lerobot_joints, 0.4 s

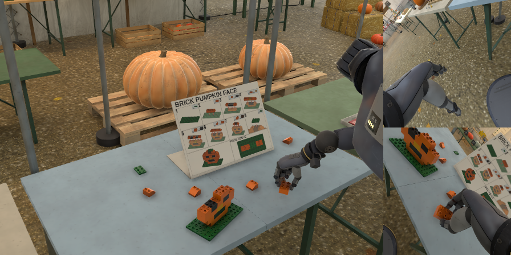R joints -59 -1 15 133 -4 -41 28, 182 -332 861, 0 0 -100, 87 -50 0, 14, tips 14 26 124, 15 66 125, 6 44 68, -10 40 60, -21 39 55. L joints -60 6 5 136 6 -43 6, 185 249 866, -6 -2 -100, -100 -6 6, 96, tips 15 12 123, 21 -106 124, 4 -106 125, -13 -107 122, -28 -104 102. Torso joints 839. Base. Camera 638 711 1676, -10 -87 -48, -99 11 2
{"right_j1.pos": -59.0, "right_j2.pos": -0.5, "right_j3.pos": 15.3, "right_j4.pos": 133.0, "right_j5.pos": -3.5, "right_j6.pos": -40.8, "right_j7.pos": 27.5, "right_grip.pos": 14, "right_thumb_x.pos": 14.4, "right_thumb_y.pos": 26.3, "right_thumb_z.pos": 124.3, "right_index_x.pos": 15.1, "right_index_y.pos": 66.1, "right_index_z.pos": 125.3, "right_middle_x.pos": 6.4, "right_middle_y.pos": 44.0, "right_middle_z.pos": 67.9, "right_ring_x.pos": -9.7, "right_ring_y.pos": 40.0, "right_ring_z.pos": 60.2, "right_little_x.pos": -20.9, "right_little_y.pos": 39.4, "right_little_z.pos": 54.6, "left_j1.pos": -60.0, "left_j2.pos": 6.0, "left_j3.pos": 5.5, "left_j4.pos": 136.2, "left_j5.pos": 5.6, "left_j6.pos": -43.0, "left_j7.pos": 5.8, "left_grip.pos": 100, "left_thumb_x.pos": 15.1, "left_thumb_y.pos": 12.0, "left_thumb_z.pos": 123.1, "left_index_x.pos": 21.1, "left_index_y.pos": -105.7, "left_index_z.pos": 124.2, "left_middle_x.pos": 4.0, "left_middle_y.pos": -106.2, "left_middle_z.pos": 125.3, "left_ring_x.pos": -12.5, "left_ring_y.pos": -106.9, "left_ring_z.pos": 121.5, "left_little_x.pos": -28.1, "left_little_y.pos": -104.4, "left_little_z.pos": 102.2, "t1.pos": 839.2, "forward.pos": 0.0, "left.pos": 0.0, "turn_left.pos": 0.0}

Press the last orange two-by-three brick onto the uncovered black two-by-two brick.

{"right_j1.pos": -37.7, "right_j2.pos": 9.8, "right_j3.pos": 0.6, "right_j4.pos": 137.6, "right_j5.pos": -17.1, "right_j6.pos": -72.4, "right_j7.pos": 45.0, "right_grip.pos": 0, "right_thumb_x.pos": 19.1, "right_thumb_y.pos": 61.4, "right_thumb_z.pos": 109.3, "right_index_x.pos": 21.3, "right_index_y.pos": 31.8, "right_index_z.pos": 109.4, "right_middle_x.pos": 6.4, "right_middle_y.pos": 44.0, "right_middle_z.pos": 64.5, "right_ring_x.pos": -9.7, "right_ring_y.pos": 40.6, "right_ring_z.pos": 57.6, "right_little_x.pos": -21.1, "right_little_y.pos": 40.4, "right_little_z.pos": 52.2, "left_j1.pos": -60.0, "left_j2.pos": 6.1, "left_j3.pos": 5.5, "left_j4.pos": 136.3, "left_j5.pos": 5.6, "left_j6.pos": -43.1, "left_j7.pos": 5.9, "left_grip.pos": 100, "left_thumb_x.pos": 15.1, "left_thumb_y.pos": 12.0, "left_thumb_z.pos": 123.1, "left_index_x.pos": 21.1, "left_index_y.pos": -105.7, "left_index_z.pos": 124.2, "left_middle_x.pos": 4.0, "left_middle_y.pos": -106.2, "left_middle_z.pos": 125.3, "left_ring_x.pos": -12.5, "left_ring_y.pos": -106.9, "left_ring_z.pos": 121.5, "left_little_x.pos": -28.1, "left_little_y.pos": -104.4, "left_little_z.pos": 102.2, "t1.pos": 838.6, "forward.pos": 0.0, "left.pos": 0.0, "turn_left.pos": 0.0}
